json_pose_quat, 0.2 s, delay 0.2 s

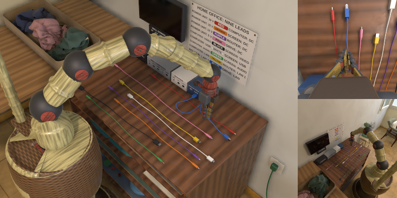R 678 -299 753, -1 0 -100, -100 -2 1, 1. Base. Camera -301 -990 2063, 46 53 -71, 73 -68 -2
{"arm": {"position": [0.678, -0.299, 0.753], "rotation": [0.004, 0.716, -0.699, -0.002], "gripper": 0.001}, "base": [0.000, 0.000, 0.000]}

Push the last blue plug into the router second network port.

{"arm": {"position": [0.676, -0.260, 0.723], "rotation": [0.004, 0.712, -0.702, -0.002], "gripper": 0.000}}
